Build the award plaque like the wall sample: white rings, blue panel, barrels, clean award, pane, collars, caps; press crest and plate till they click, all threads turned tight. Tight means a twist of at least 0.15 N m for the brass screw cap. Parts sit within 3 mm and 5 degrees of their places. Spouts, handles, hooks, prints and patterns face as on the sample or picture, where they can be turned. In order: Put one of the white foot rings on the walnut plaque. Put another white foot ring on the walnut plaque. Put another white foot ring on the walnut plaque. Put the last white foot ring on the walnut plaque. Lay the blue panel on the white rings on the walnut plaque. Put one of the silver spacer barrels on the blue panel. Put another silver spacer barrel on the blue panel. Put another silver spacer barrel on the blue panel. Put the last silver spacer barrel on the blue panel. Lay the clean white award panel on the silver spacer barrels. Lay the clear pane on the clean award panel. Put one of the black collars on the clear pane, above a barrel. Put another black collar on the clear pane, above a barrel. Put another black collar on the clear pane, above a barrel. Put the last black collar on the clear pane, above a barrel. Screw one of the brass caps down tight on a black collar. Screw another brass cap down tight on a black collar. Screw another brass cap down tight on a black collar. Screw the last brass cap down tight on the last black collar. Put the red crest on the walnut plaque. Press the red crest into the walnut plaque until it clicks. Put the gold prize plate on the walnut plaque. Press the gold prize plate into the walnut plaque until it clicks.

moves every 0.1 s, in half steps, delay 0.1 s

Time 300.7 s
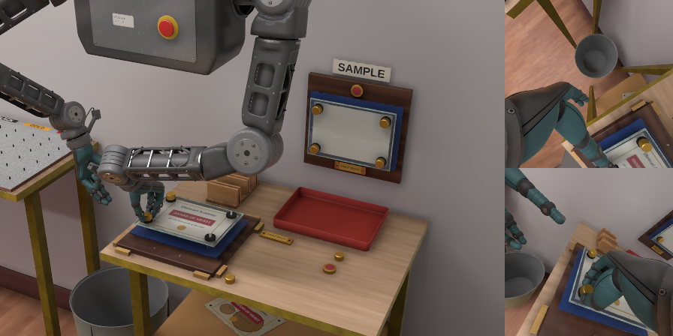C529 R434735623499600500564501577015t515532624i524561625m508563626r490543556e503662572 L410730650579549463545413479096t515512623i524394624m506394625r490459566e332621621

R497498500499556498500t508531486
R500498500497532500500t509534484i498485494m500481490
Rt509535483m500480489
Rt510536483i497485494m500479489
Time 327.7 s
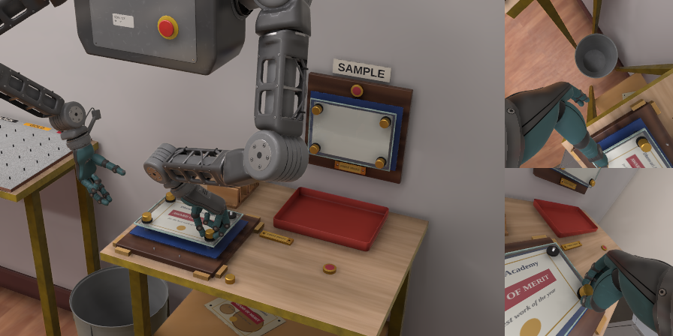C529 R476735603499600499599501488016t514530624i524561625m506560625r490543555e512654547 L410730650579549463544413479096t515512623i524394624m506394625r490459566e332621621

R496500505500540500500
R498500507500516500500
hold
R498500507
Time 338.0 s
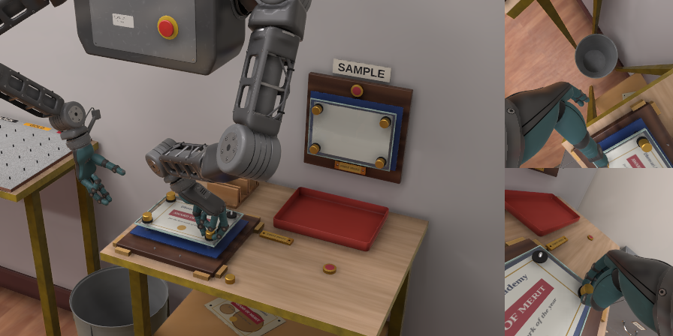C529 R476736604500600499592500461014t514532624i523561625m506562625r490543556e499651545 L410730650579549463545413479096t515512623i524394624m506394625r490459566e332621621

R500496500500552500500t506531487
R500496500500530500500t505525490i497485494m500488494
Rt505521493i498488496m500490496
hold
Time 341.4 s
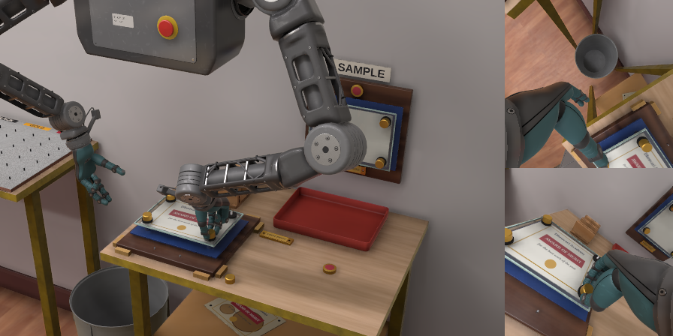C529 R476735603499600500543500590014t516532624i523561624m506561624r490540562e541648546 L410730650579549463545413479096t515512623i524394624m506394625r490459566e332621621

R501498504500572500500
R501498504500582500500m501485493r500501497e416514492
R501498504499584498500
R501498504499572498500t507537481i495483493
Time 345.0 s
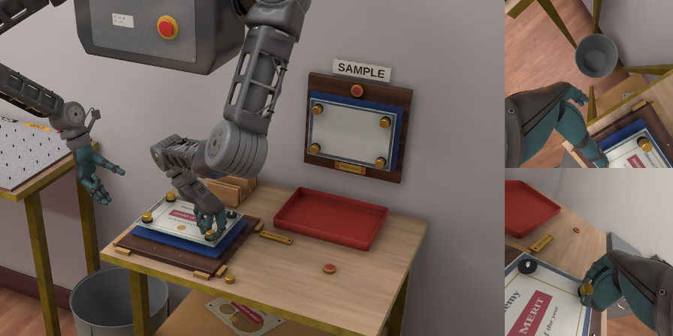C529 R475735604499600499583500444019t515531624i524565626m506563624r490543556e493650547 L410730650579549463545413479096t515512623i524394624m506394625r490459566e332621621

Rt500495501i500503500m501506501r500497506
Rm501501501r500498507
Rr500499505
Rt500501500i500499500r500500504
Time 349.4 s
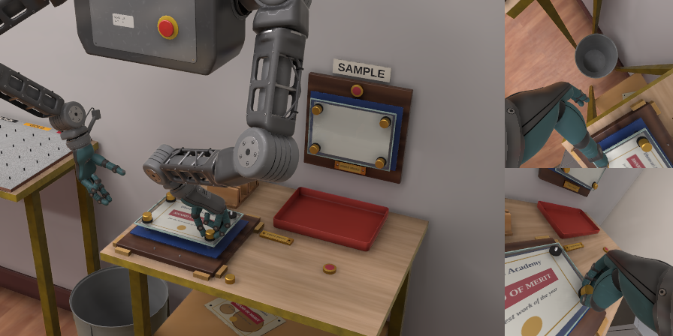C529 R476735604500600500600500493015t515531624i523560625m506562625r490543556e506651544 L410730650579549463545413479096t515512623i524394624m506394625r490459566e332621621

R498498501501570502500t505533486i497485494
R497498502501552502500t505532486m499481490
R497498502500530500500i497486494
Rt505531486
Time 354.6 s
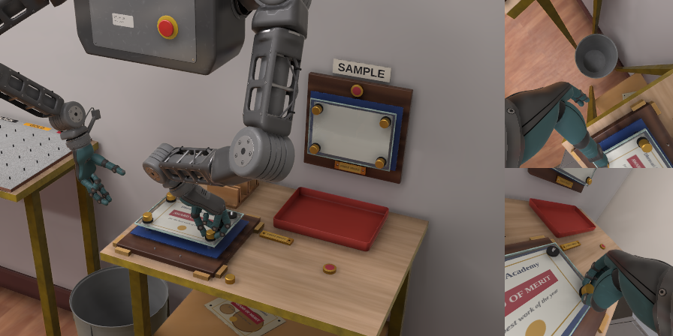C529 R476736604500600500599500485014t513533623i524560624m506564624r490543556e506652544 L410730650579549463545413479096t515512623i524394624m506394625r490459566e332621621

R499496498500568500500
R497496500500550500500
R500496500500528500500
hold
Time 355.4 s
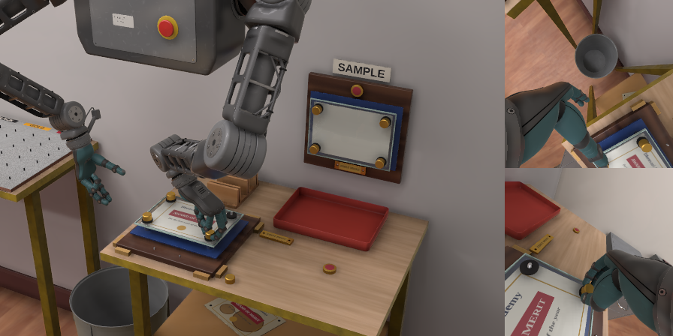C529 R476736604501600500583499444014t515533623i524561624m505564624r490543555e492650547 L410730650579549463545413479096t515512623i524394624m506394625r490459566e332621621

R498494501
R498494501501500502500
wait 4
Rt504527489i498489496m500485493
Rt501510497i499496499m500495498
Rt500499500i500501500m500501500
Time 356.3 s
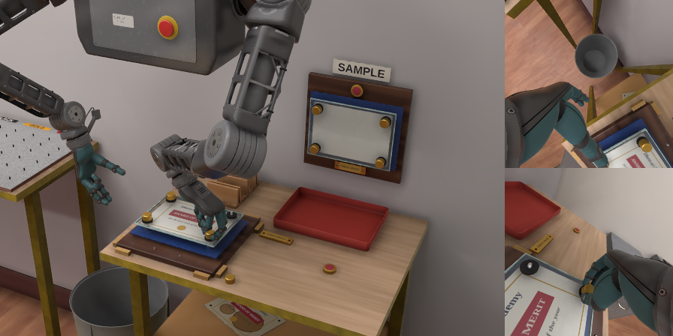C529 R476736604500600500583500444014t515533623i524561624m505564624r490543555e493650547 L410730650579549463545413479096t515512623i524394624m506394625r490459566e332621621

Rt500497500i500503500m500503500
Rt500496500i500504500m500504500
hold
hold
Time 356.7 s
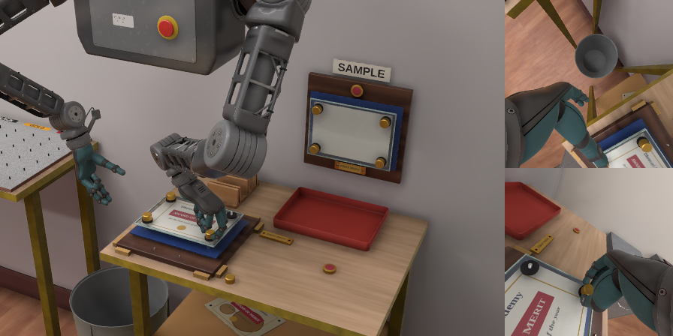C529 R475735604500600500583500444021t515530623i524565625m505568625r490543555e493650546 L410730650579549463545413479096t515512623i524394624m506394625r490459566e332621621

Rm500499500
Rt500496500r500498504
R502500496i500501500r500499505
R502500496500496500500t500497501i500502501m501500501r500499505
R500500497500480500500m501501501r500499506
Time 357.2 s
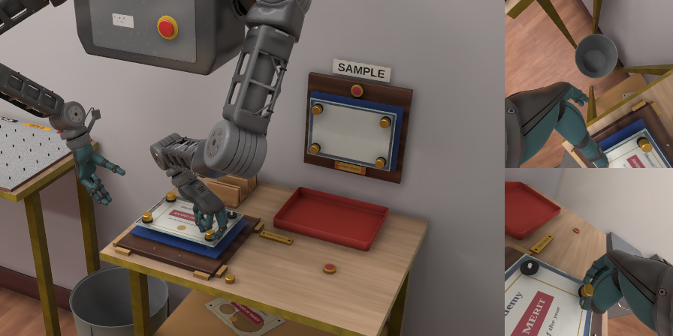C529 R475735604500600500583500444027t515526623i524567625m505568625r490542559e493650546 L410730650579549463545413479096t515512623i524394624m506394625r490459566e332621621

R500500500500460500500r500499505e538508494
R500500500500432500500r500499504
R502500499500412500500
R500500497500400500500
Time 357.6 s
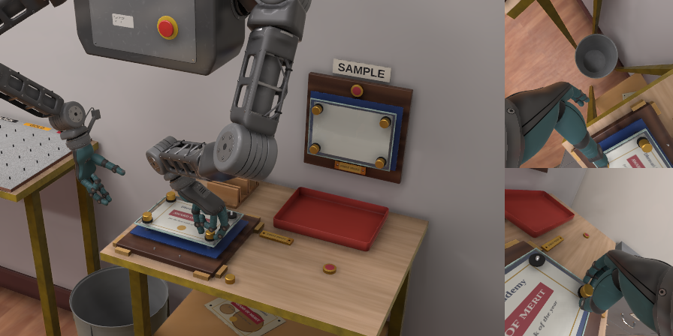C529 R475735604500600500594500467029t515525624i524569626m506569625r490541565e499651545 L410730650579549463545413479096t515512623i524394624m506394625r490459566e332621621

R502500499500398500500e600502492
R500500500500398500500
R502500499500400500500
R500500500501400502500e607490509
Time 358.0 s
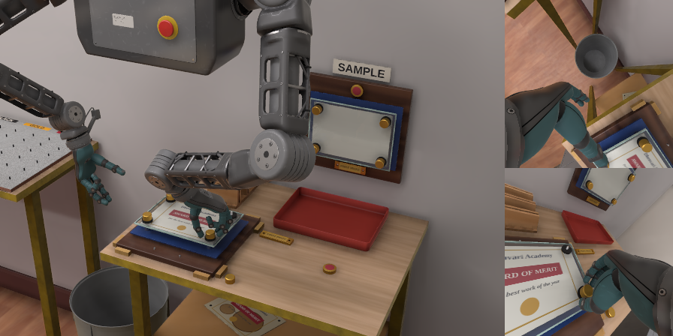C529 R476735603500600500594500535029t515525624i524569626m506569626r490540566e518651543 L410730650579549463545413479096t515512623i524394624m506394625r490459566e332621621

R502500499500402503500t500506500i500494500m500495500
R503500500500418500500t500510500
R502500499500440500500t500505500i500494500m500494500
R498500501500468500500t500499500i500494500m500494500
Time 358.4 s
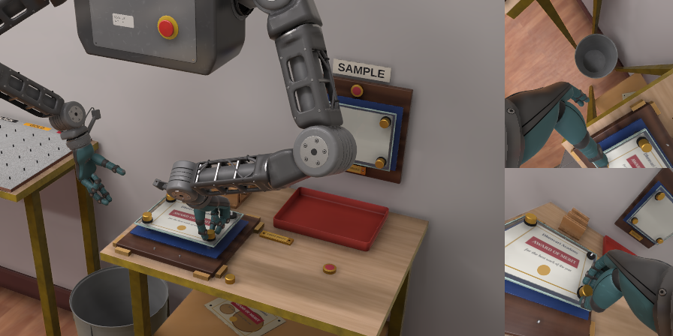C529 R476735603500600500552500585021t515529625i524564626m506565626r490540566e538649545 L410730650579549463544413479096t515512623i524394624m506394625r490459566e332621621

Rt500508498i499495499m500496499
Rt502526491i498489496m499491495r500500498
R499500498501502502500t504541481i497484492m499485491r500500497
R501500502501504502500t505541480i497481492m499483491r500500497
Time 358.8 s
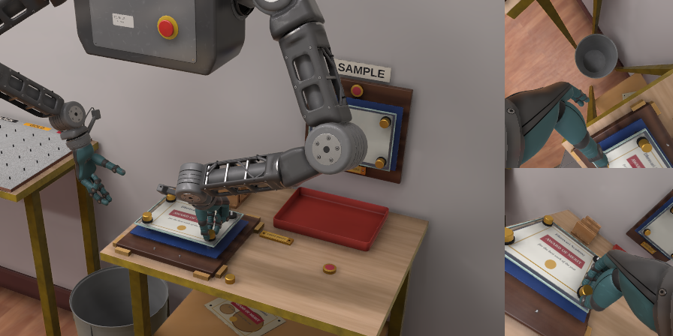C529 R476735603500600500540500592017t515530625i524561626m506562625r490540565e542648546 L410730650579549463545413479096t515512623i524394624m506394625r490459566e332621621

R500498503500506500500t505540479i496480491m499482491r500500497
R500498503500518500500t506540479i495479491r500500497
R501498504500534500500t506539480r500500497
R502498503500556500500t507537482i498480492m501483492r500500497e446512491
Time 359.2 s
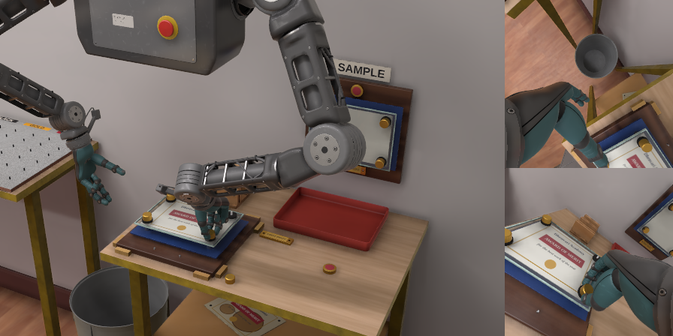C529 R475735603500600500544501590014t514532624i523562625m504561625r490540561e540648546 L410730650579549463545413479096t515512623i524394624m506394625r490459566e332621621

R501498502500574500500t507536482m501485492r500501497
R501498502500584500500t506535484i499481493m501485493
R500498503499582498500t506533485i497484494m500486493r500501498
R501498502499568498500t506531487i497487495r500501499e430508501
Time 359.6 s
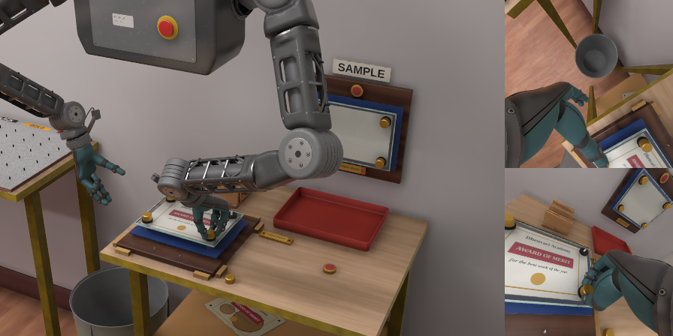C529 R475735603499600500579501561014t513532624i525560625m506562625r490541557e527650543 L410730650579549463545413479096t515512623i524394624m506394625r490459566e332621621

R502498499499552498500t508529488i497488495m499486494r500501499
R502498499500528500500t509528489r500501499
Rt509527489i497489496
R502498499500502500500
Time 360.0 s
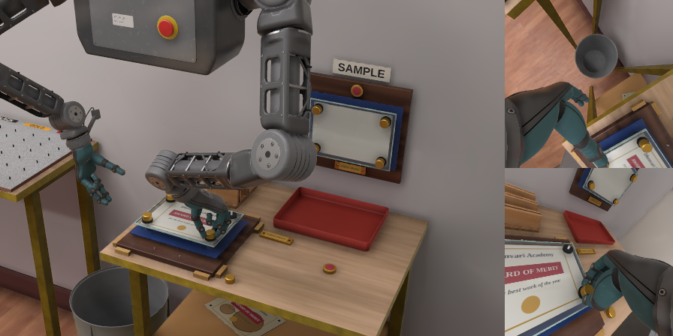C529 R475735603499600500596501528014t512532624i525560625m507563625r490542556e516652543 L410730651579549463545413479096t515512623i524394624m506394625r490459566e332621621

Rt509527489
Rt509528488i497488495
Rt509529488i497487495
Rt508530488m499485494
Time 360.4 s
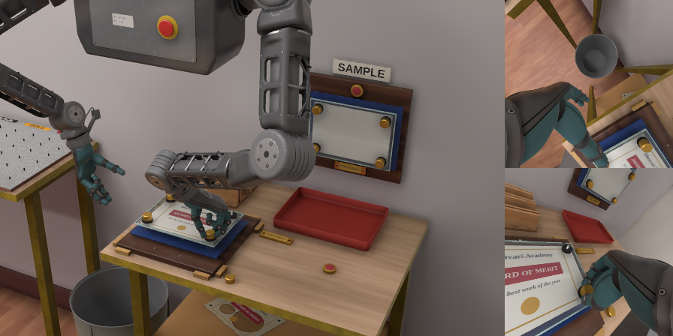C529 R475735603500600500596501527015t514532624i525560625m507563625r490543556e516652543 L410730650579549463545413479096t515512623i524394624m506394625r490459566e332621621

R500498500500506500500t505531487i496486495
R498498501500520500500
R498498501500540500500
R498498501500560500500t504530487i498487495
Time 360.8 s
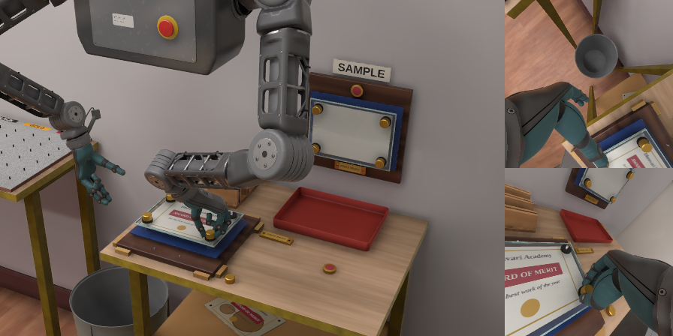C529 R475735604500600500598500522014t517532624i523560625m507563625r490543556e514652543 L410730650579549463545413479096t515512623i524394624m506394625r490459566e332621621

R497498500500570500500
R498498497500562500500e448498507
R498496497500544500500t505528488i498489496m498484493
R498498497498522501500
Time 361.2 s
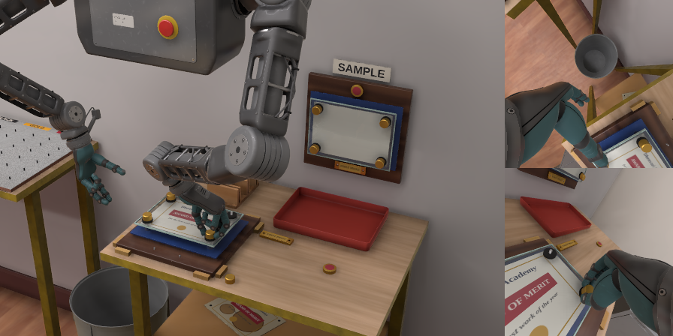C529 R475735604500600500598500480014t515533624i524558625m508565626r490543556e502651545 L410730651579549463545413479096t515512623i524394624m506394625r490459566e332621621

Rt506527489i498490496
hold
R498498497501500502500
hold
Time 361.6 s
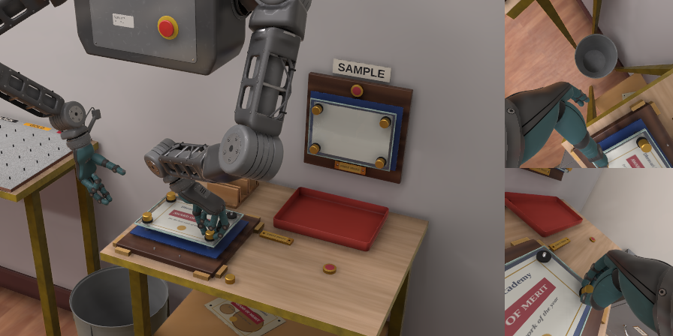C529 R476735604500600499596499471014t516533624i524558625m506564626r490543556e500651545 L410730651579549463544413479096t515512623i524394624m506394625r490459566e332621621

hold
hold
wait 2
R497498500500516500500
R498498501500534500500t505526489i497491496
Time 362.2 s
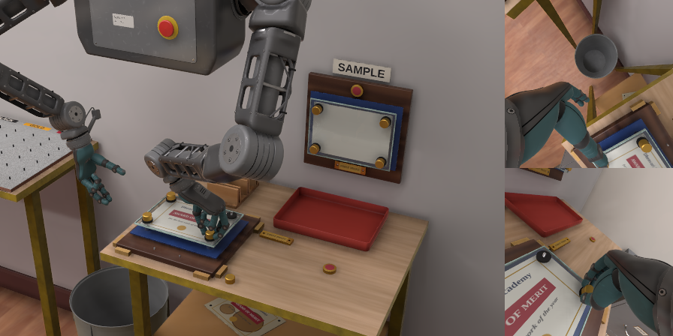C529 R476735604500600500596500471014t516533624i524558625m506564626r490543556e500651545 L410730651579549463545413479096t515512623i524394624m506394625r490459566e332621621

R497498502501556502500
R498496501501568502500
R497496502501566502500t505529487i498488495m499482491e453492514
R496498501498550501500t507531486i498487495m499480490e475498514
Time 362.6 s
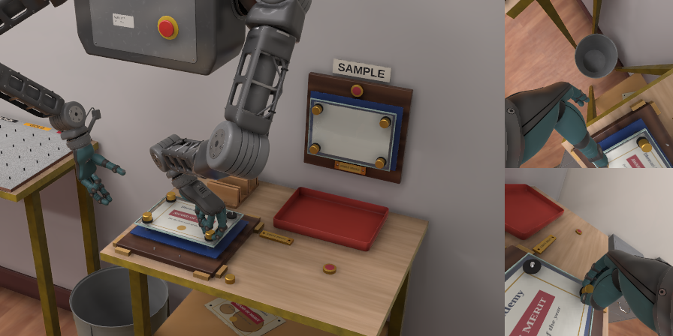C529 R476735604500600500581500442014t514533624i523559625m506565626r490543556e492650547 L410730650579549463544413479096t515512623i524394624m506394625r490459566e332621621

R494496499500528500500t509532485m499478489
R497496500500512500500t510532485i497486494m500478489
hold
Rt499526488i498487495m501476489
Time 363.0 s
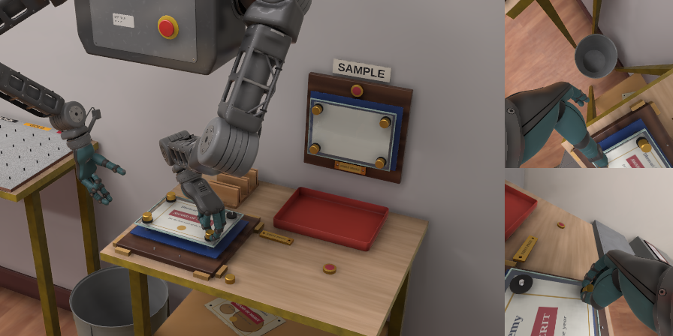C529 R476735605501600500565499424007t521539623i523557624m504565625r490543556e489650549 L410730651579549463544413479096t515512623i524394624m506394625r490459566e332621621

Ri498488495m500484493
Rt493512494i498488496
Rt492509496i498489496m501486494
Rt494505498i498490497m501488495
R488488504t493501500i499493497m500491496r500500501
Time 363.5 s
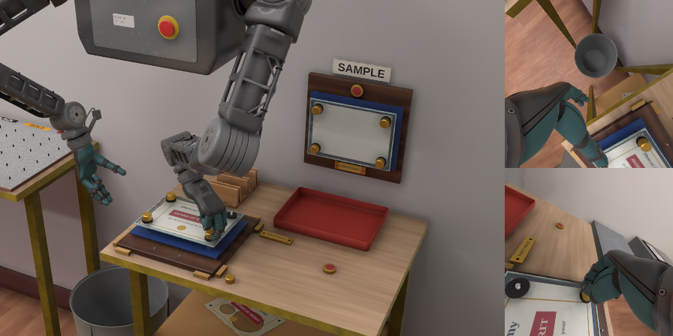C529 R477735604501600499565499424000t527551618i523557625m506561625r490543556e489650549 L411730650579549463544413479096t515512623i524394624m506394625r490459566e332621621

R492476506t491488504i500502499m500500498r500499505
R492470503t489476506i501511500m500508500
R491472502t489473506i501513501m501510501r500497507
R494492495t491479503i500510501m501508501r500498506
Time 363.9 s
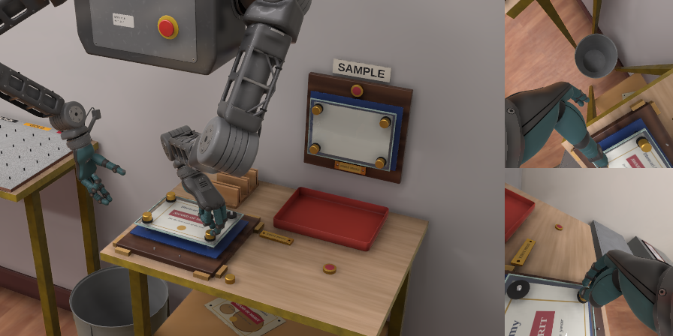C529 R476731604500600499565500424014t519535623i524564625m506565625r490542560e489649547 L410730651579549463545413479096t515512623i524394624m506394625r490459566e332621621

R498508497t497492500e508504501
R499520498m500501500
R500524500
R500518500
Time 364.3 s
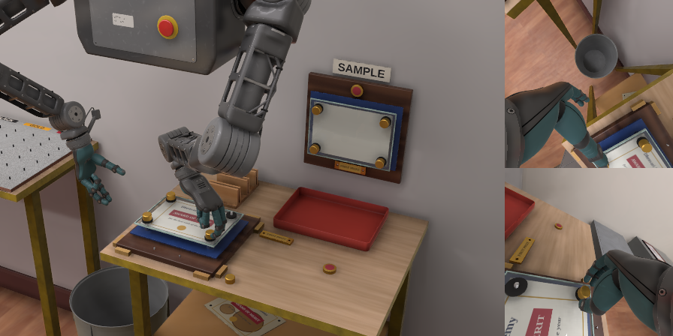C529 R476733603500600500565500424033t515523624i524571626m507571625r490540566e489649547 L410730650579549463545413479096t515512623i524394624m506394625r490459566e332621621

R500508500
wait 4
R500502500
R500504500
hold
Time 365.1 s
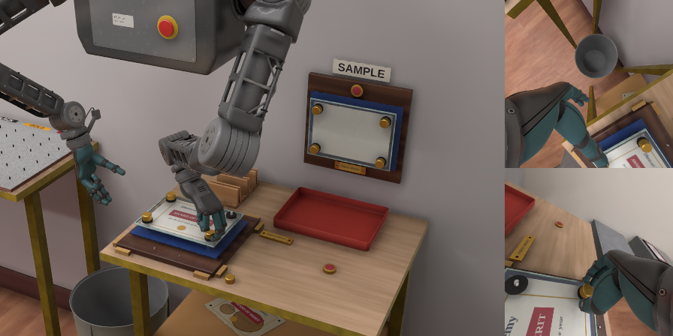C529 R476735603500600500565500424033t515523624i524571626m506571625r490540566e489650548 L410730650579549463545413479096t515512623i524394624m506394625r490459566e332621621

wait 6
Rt500502501i500498500m500498500
Rt501505499i500497499m500497499
Rt500501500i500499500m500499500
R500500500500496500500
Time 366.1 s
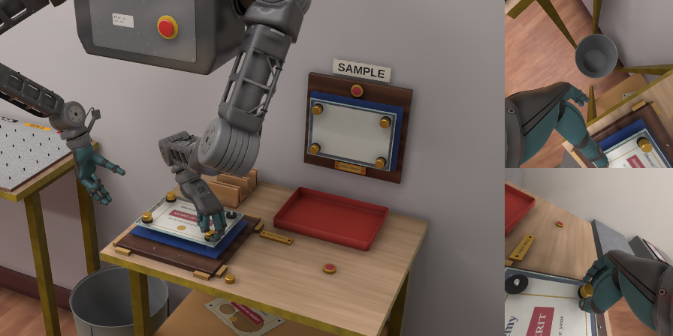C529 R476735604500600500565500424029t515525624i524569625m506569625r490540566e489650548 L410730650579549463545413479096t515512623i524394624m506394625r490459566e332621621

R500500500500480500500
R500500500500458500500
R500500500500428500500
R500500500501408502500e576512485
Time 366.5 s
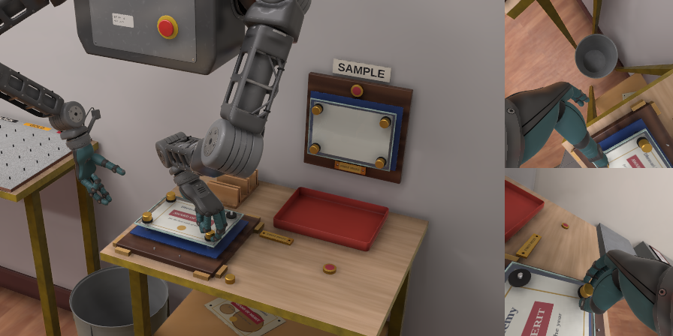C529 R475735604500600500575500434030t515524624i524569625m506569625r490540566e492650548 L410730650579549463545413479096t515512623i524394624m506394625r490459566e332621621

R500500497500396500500
R502500499500394500500
R499500498500394500500e600502492
R500500500501396502500
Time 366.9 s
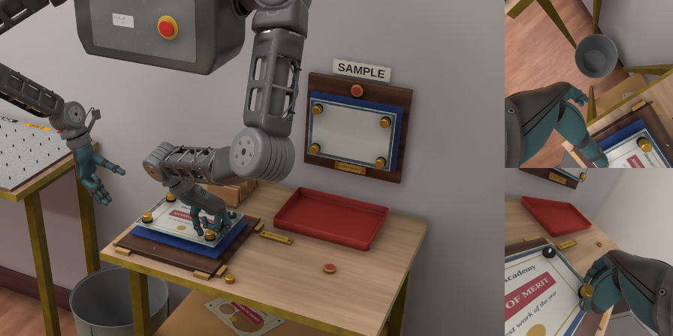C529 R475735603500600500600500495030t515524624i524569625m506569625r490540566e508652545 L410730650579549463545413479096t515512623i524394624m506394625r490459566e332621621

R503500500500396500500
R502500499500398500500t500505500i500494500m500494500
R502500499500414500500t500504499i500497499m500498499e591490514
R502500499500438503500t502517496i499491498m500492497r500501499
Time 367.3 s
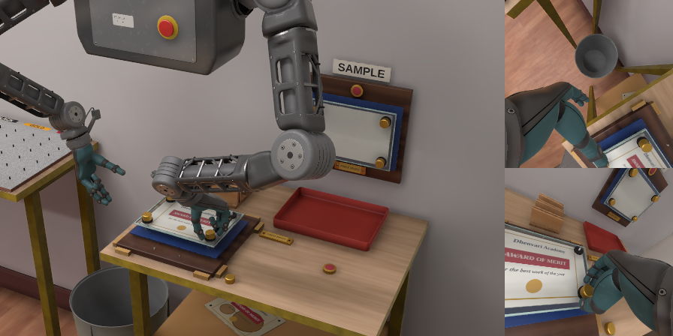C529 R475735603500600500578500563028t515525624i524568626m506568626r490540566e528651545 L410730650579549463545413479096t515512623i524394624m506394625r490459566e332621621

R498500501500468503500t500503500i500495500m500495500r500500501
R498500501t500496501i500500501m500497501r500500501
R500500503500500500500t500509498i499497499m500498499r500500499
Rt503527489i498490495m499491495r500500497
